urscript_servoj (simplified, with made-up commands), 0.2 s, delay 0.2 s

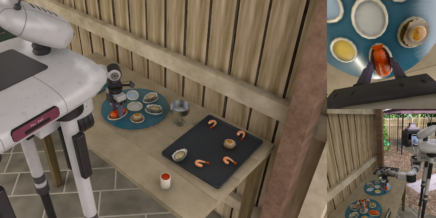R joints -86 95 97 126 90 82 -26, 596 160 32, 0 0 -100, -22 -98 0, 48. Torso joints 661. Base. Camera -340 -847 1051, 64 49 -60, 61 -79 0
servoj([-1.5072, 1.6532, 1.6879, 2.1931, 1.5706, 1.4320, -0.4587])
rq_move(144)
set_torso([0.661])
set_base([0.000, 0.000, 0.0000])

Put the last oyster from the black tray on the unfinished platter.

servoj([-1.5134, 1.6897, 1.6236, 2.1989, 1.5045, 1.4627, -0.4564])
